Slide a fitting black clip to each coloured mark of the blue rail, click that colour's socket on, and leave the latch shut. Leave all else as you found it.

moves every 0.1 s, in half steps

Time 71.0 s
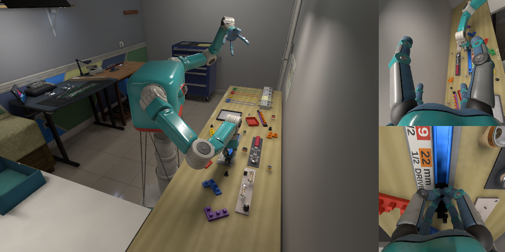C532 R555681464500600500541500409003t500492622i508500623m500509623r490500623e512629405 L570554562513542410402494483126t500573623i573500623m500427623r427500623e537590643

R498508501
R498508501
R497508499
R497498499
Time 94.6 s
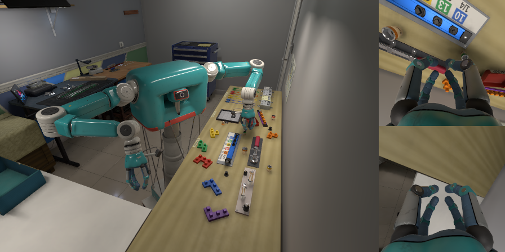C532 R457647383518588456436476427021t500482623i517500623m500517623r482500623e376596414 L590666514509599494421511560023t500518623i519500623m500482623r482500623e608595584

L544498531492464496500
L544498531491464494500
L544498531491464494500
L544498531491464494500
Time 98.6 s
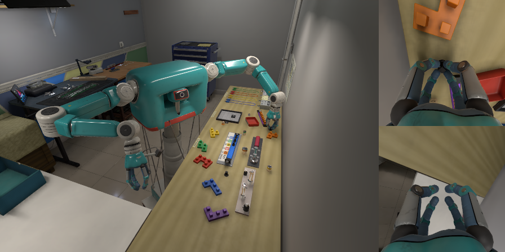C532 R457647382518588456436476427021t500482623i517500623m500517623r482500623e376596414 L638685544500600500414500449012t500512623i514500623m500487623r487500623e604594596

Lt500495500i495500500m500505500r505500500
Lt500500499i494500499m500501499r501500499
Lt500490494i487500492m500514492r513500492
Lt500481488i475500482m500526482r525500482
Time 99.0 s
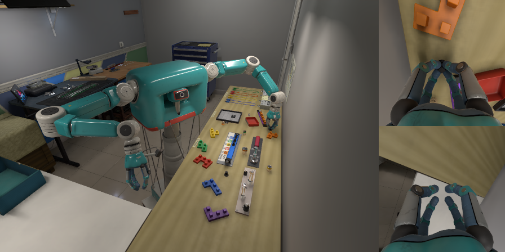C532 R457647382518588456436476427021t500482623i517500623m500517623r482500623e376596414 L638685544500600500414500449009t500511623i511500624m500488623r489500623e604594596

Lt500478486i472500478m500529478r529500478
Lt500483489i477500484m500524483r524500484
hold
Lm500524484
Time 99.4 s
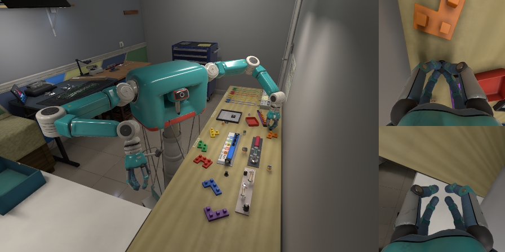C532 R457647382518588456436476427021t500482623i517500623m500517623r482500623e376596414 L638685544500600500414500449007t500509623i510500623m500489623r490500622e604594596

hold
hold
L500490500
L500478500
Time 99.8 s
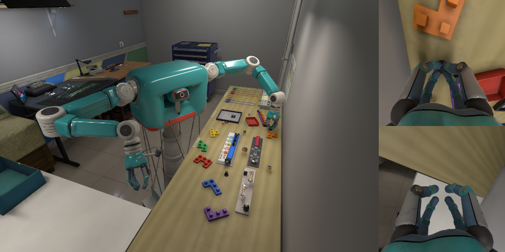C532 R457647382518588456436476427021t500482623i517500623m500517623r482500623e376596414 L638685544500600500414500449007t500509623i510500623m500489623r490500622e604594596

L497450499
L493424493499500498500
L477420472497500492500
L458432448496500486500
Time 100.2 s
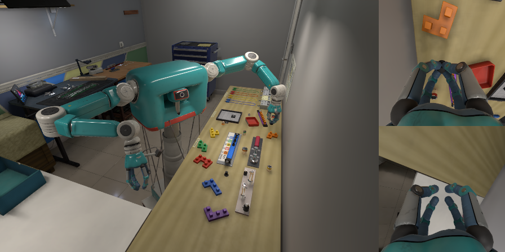C532 R457647383518588456436476427021t500482623i517500623m500517623r482500623e376596414 L635671541503600499414502449007t500509623i510500623m500489623r490500622e602587599

L445452431492502481500
L436472422489502476500
L434490419485502474500
L436496418482504476500
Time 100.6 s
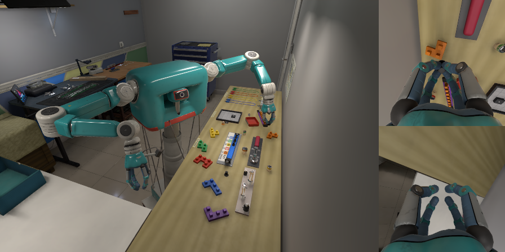C532 R457647382518588456436476427021t500482623i517500623m500517623r482500623e376596414 L623665524520598491415513450007t500509623i510500623m500489623r490500622e603587596

L434498419478504478500
L434500419478504481500e518536455
L431500421477506487500e517542450
L429498422478506493500
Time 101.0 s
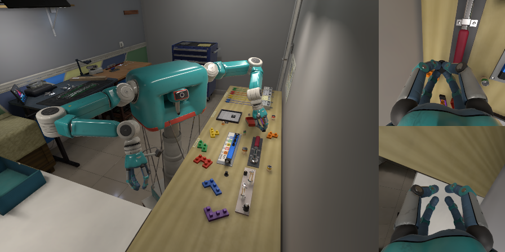C532 R457647382518588456436476427021t500482623i517500623m500517623r482500623e376596414 L608665505532591474414516451007t500509623i510500623m500489623r490500622e607595587

L428498428487506502500
L425496430495506511500
L421496432503506519500
L418498435511506524500
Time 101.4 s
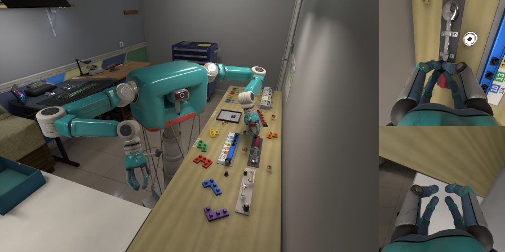C532 R457647382518588456436476427021t500482623i517500623m500517623r482500623e376596414 L592665489524592468412508454007t500509623i510500623m500489623r490500622e610606571

L413498438518506524500
L411498442522504522500
L412498443522504519500
L413502442523504516500
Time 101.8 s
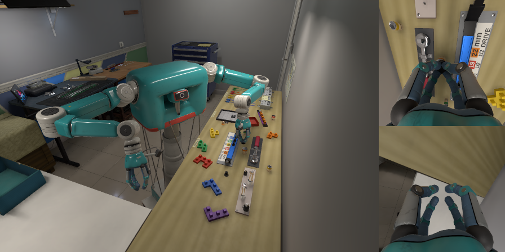C532 R457647382518588456436476427021t500482623i517500623m500517623r482500623e376597414 L572665476508598482410499457007t500509623i510500623m500489623r490500622e607612546

L416514446525502512500
L425528452523502509500
L447544468516502506500
L472552483m499524484
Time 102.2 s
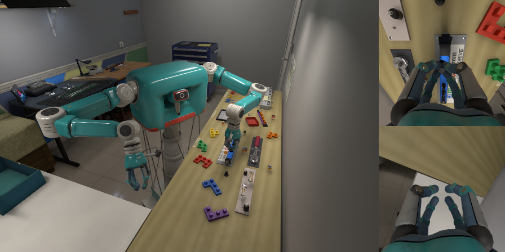C532 R457647382518588456436476427021t500482623i517500623m500517623r482500623e376597414 L556671466500600499409500459007t500509623i510500623m500489623r490500622e598617526

L488546493503500501500m499524484
L496534498m499524484
L500518500m499524484
L499506503m499524484r523500485
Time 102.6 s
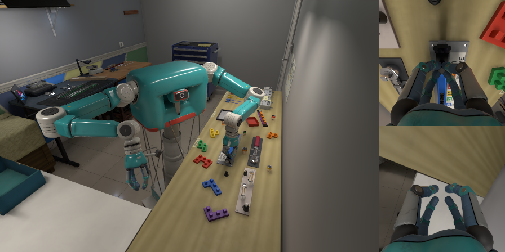C532 R457647382518588456436476427021t500482623i517500623m500517623r482500623e376597414 L555680465500600500409500459007t500509623i510500623m500489623r490500622e595621524

L499500503i477500484m498524484
Lm498524484
Lm498524484
Lm498524484
Lm498524484
L497502499m498524484
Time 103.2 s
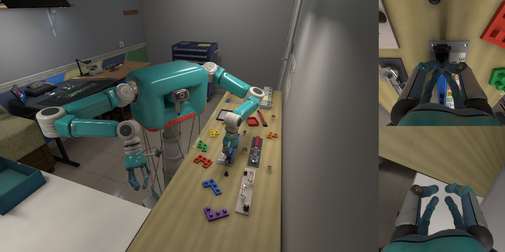C532 R457647382518588456436476427021t500482623i517500623m500517623r482500623e376597414 L555680465500600500409500459007t500509623i510500623m500489623r490500623e595621525

L496506498m498524484
L496508498m498524484
L497508499m498524484
L498508501t499483489m498524484
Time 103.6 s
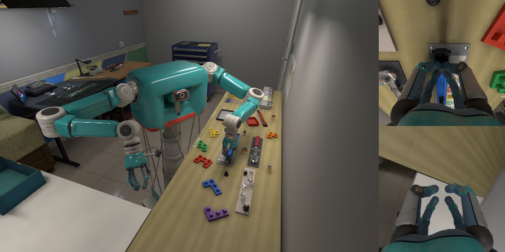C532 R457647382518588456436476427021t500482623i517500623m500517623r482500623e376597414 L554682464500600500409500459007t500509623i510500623m500489623r490500623e595622524

L500508500t499483489m498524484
L500508500t499483489m498524484
L498510501t499483489m498524484
L499498503t499479486i472500478m498529478r528500479
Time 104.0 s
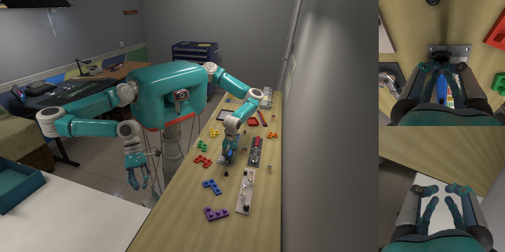C532 R457647383518588456436476427021t500482623i517500623m500517623r482500623e376596414 L554683464500600500409500459006t500509623i510500623m500489623r490500622e594623524

Lt499479486m498530478r529500479
L500498500t499479486m498529478
Lt499479486m498529478
Lt499479486m498529478
Lt499479486m498529478
L499498503t499479486m498529478
L502502506t499479486m498529478
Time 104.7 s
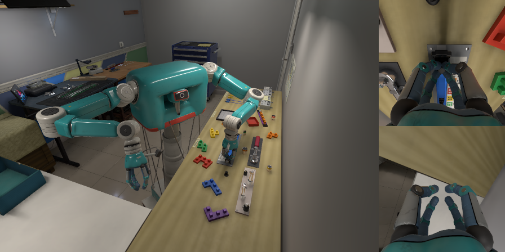C532 R457647382518588456436476427021t500482623i517500623m500517623r482500623e376597414 L554683465500600500409500459006t500509623i510500622m500489623r490500623e594623524

L504504514t499479486m498529478
L511504531t499478484i470500475m498531475r531500476
L517504547t499477484m498532475
L522504558500500500500t499477484m498531475
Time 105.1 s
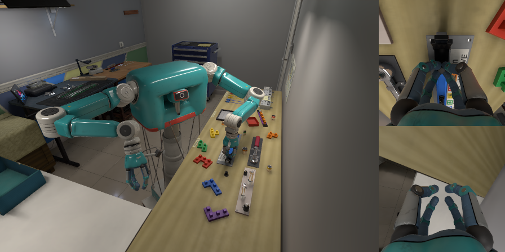C532 R457647382518588456436476427021t500482623i517500623m500517623r482500623e376597414 L556683469500600499409499459006t500509623i510500623m500490622r490500622e597623529

L525506567t499477483i469500474m498531475
L528506575t499477483m498531476r530500477
L528506578m500531475r530500475
L527508573
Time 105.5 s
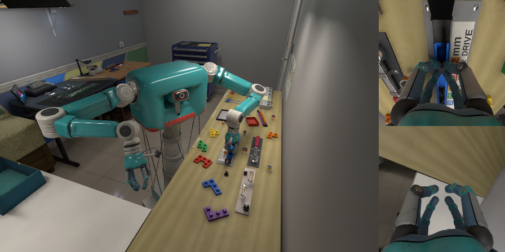C532 R457647382518588456436476427021t500482623i517500623m500517623r482500623e376597414 L560683481499600498409498459006t500510623i510500623m500490622r491500622e603622541

L524508565
L518508548
L511508531
L505508518
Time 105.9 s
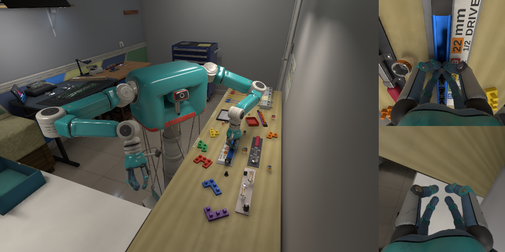C532 R457647382518588456436476427021t500482623i517500623m500517623r482500623e376597414 L563683488500600498409499459006t500509623i510500622m500490622r491500622e605620548

hold
hold
L502504506t500479486i472500478m500529478r528500478
L501502504t500490495i486500492m500515492r514500492
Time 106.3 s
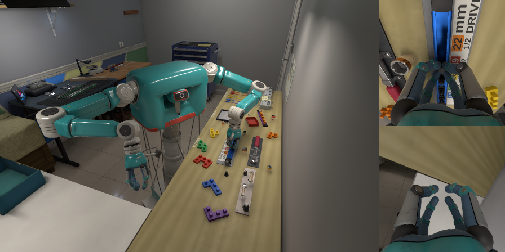C532 R457647382518588456436476427021t500482623i517500623m500517623r482500623e376597414 L564683489500600499409499459006t500509623i510500622m500490622r490500622e605620548

Lt500501500i500500501m500500501r500500501
Lt500502500i501500500m500499500r499500500
Lt500503499i502500499m500498499r498500499
Lt500503499i503500499m500497499r497500499
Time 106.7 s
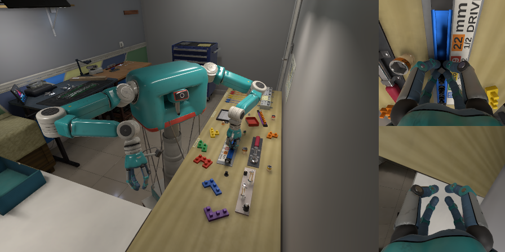C532 R457647382518588456436476427021t500482623i517500623m500517623r482500623e376597414 L564684489500600500409500459012t500513623i513500623m500488623r488500622e605620548

Lt500505500i505500500m500494500r494500500
Lt500505500i505500500
L499496503t500505501i506500501r496500501
L499494503i504500500
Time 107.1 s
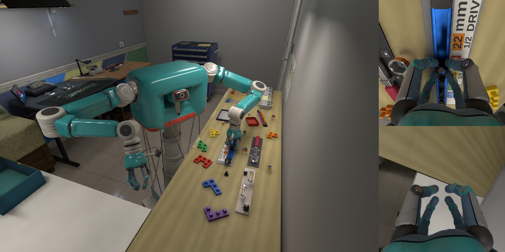C532 R457647382518588456436476427021t500482623i517500623m500517623r482500623e376597414 L564684490500600500409500459022t500518623i518500623m500483623r483500623e605620548

L501486504t500501500i501500500
L499460498r499500500
L495434489499502498500t500499500i499500500
L490434471489510495500
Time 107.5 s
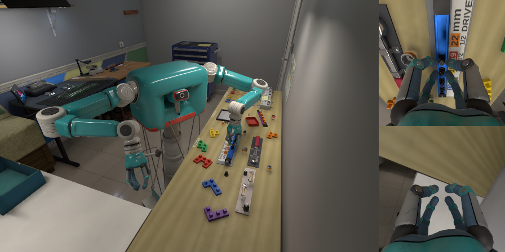C532 R457647382518588456436476427021t500482623i517500623m500517623r482500623e376597414 L563674488501600498408500460023t500519623i519500623m500482623r482500623e606617547

L484450455480516492500
L483468449476522489500
L484482448476526489500
L483490449476528489500
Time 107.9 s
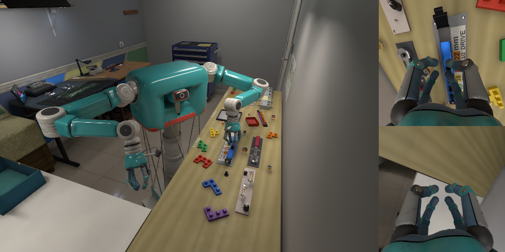C532 R457647382518588456436476427021t500482623i517500623m500517623r482500623e376597414 L560669476506598480403502477022t500518623i518500623m500482623r482500623e605614541

L483492449479528490500
L481494443486530490500
L481496436493532490500
L480498434506530494500
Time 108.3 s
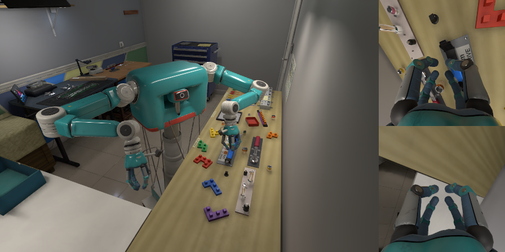C532 R457647382518588456436476427021t500482623i517500623m500517623r482500623e376597414 L556668463507595471400508500022t500518623i518500623m500482623r482500623e602614533

L482498440518528498500
L484498443522528500500
L485500445523528502500
L483504446524526501500
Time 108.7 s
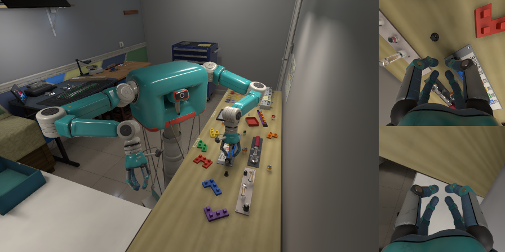C532 R457647382518588456436476427021t500482623i517500623m500517623r482500623e376597414 L553669450503599486403506522022t500518623i518500623m500482623r482500623e594611518

L483510446524522501500
L484522451520516501500
L488532457516512502500
L493534476508506502500
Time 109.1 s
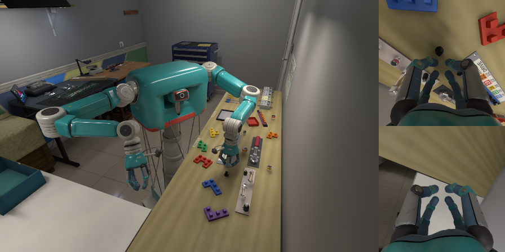C532 R457647382518588456436476427021t500482623i517500623m500517623r482500623e376597414 L550675440501600501406500533022t500518623i518500623m500482623r482500623e582611505

L498528494
L501518502
L501508502
hold
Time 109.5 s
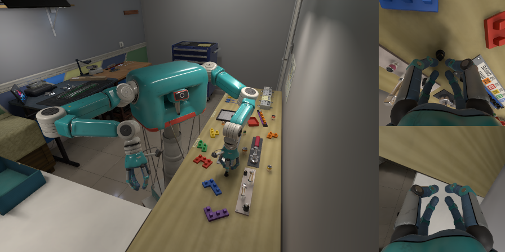C532 R457647382518588456436476427021t500482623i517500623m500517623r482500623e376597414 L550679440501600501406500533022t500518623i518500623m500482623r482500623e580614504

hold
hold
L497500499
L495504496
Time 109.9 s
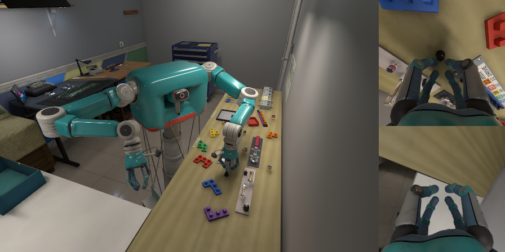C532 R457647382518588456436476427021t500482623i517500623m500517623r482500623e376597414 L550679439501600501406500533022t500518623i518500623m500482623r482500623e580614504

L491514494498500501500
L490522492
L491524494
L496520498
